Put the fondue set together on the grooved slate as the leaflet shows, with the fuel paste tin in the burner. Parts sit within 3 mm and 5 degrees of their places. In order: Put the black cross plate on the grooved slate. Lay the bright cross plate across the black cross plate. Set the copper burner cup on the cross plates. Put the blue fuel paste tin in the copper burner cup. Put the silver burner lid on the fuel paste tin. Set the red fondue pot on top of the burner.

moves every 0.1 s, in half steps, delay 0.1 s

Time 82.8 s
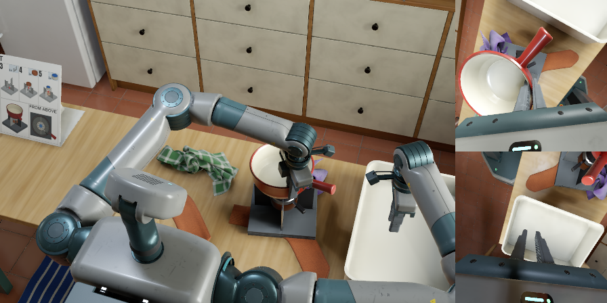C549 R591817461500600500512500599022e605771380 L528833499496599511527512405008e449758516

L496508501506502500500
hold
L496494499508500500500
L499492498508500500500
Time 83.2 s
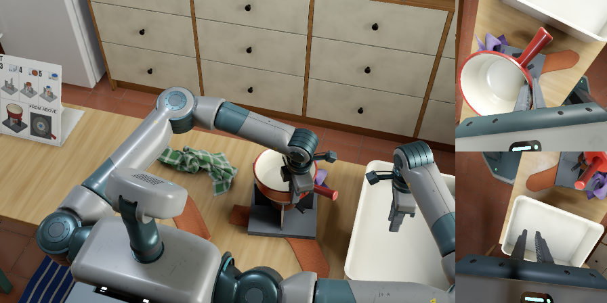C549 R590817461500600500512500599022e605771380 L528837499496599511525512404008e450760516

L498490499510500501500
L496490499
hold
hold
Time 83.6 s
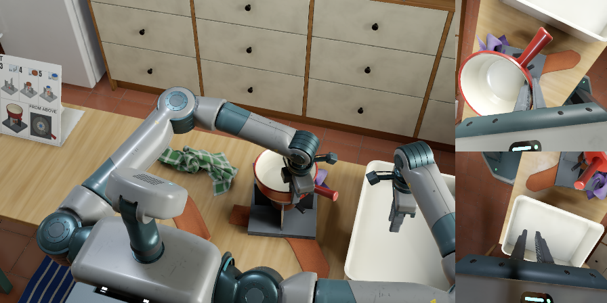C549 R591817461500600500513500599022e605771380 L529837498496599514525514404008e451760516

L494498498509502498500
L492504498511504499500
L492508498
L494508498510500501500
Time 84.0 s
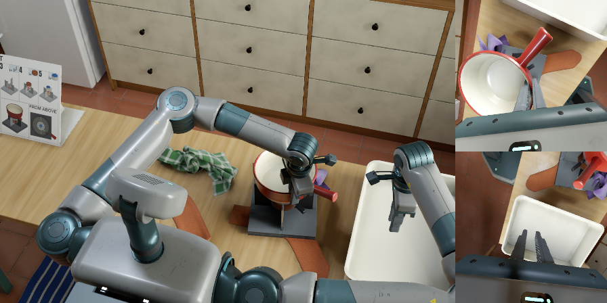C549 R590817461500600500512500599022e605771380 L528838498497599515524516404008e450760516

L496508499
L496506499
hold
hold
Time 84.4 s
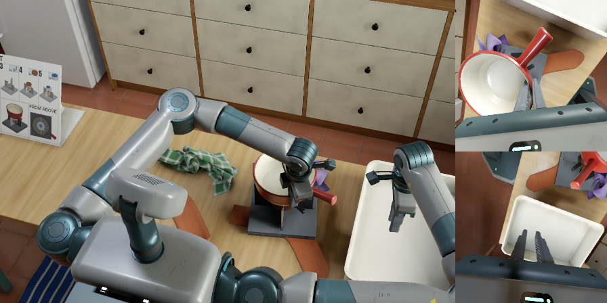C549 R591817461500600500512500599022e605771380 L528841498496598517524517404008e451761516

L498500499501500498532
hold
hold
L496502499500502500500
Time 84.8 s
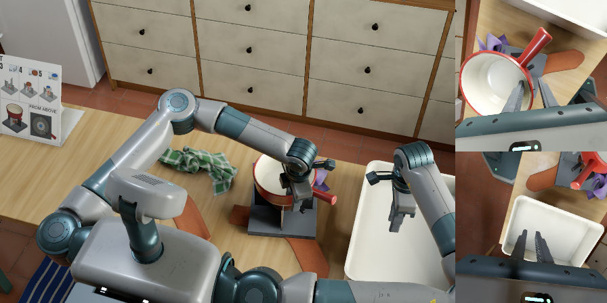C549 R590817461500600500512500599022e605771380 L528841498497598517524517404040e451761516

L496496499
L497474495
L499446489
L498418485
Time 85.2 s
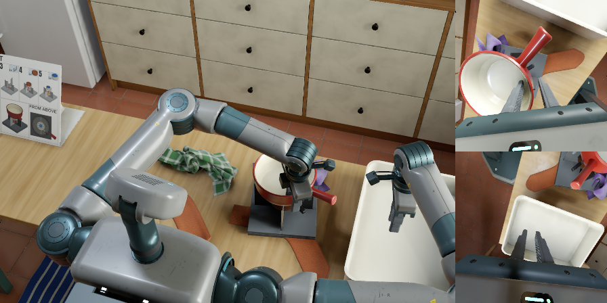C549 R590817461500600500513500599022e605771380 L528840498497599517523517404040e451760516

L490400483500500500503
L464396487
L431400494500500500507
L402412501
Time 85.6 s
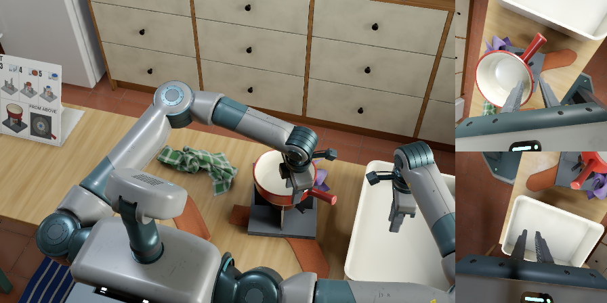C549 R591817461500600500512500599022e605771380 L527825496497598517523517404043e449752515

L386422506500498500507
L379434508
L380446511499500502503
L400468508
